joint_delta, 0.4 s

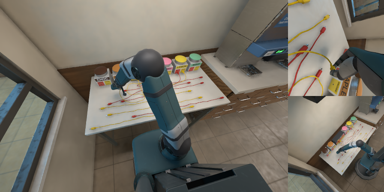R joints -28 31 111 0 -61, 579 248 86, 48 -34 -81, 28 93 -23, 1, tips 14 35 124, 16 57 125, 7 45 63. Torso joints 612. Base. Head -12 55. Camera 11 158 733, 56 -12 -82, -21 -98 0

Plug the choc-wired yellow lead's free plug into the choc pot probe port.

R427610310605463499t507526489i505476488m500500500 B500500500 E501500
